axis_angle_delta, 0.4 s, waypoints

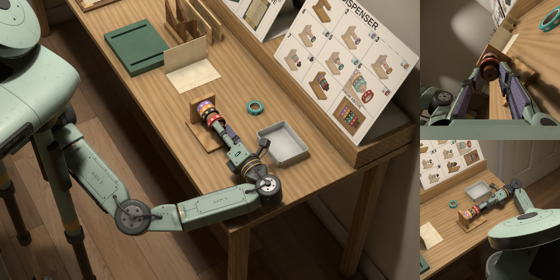R 528 -356 75, 40 92 0, 47 -21 -86, 37. Base. Camera -532 -1113 1571, 52 39 -76, 60 -80 -1

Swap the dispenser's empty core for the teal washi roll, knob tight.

position: 0.0 0.1 0.0; rotation: 0.41 0.91 0.01 39.4; gripper: 1.8
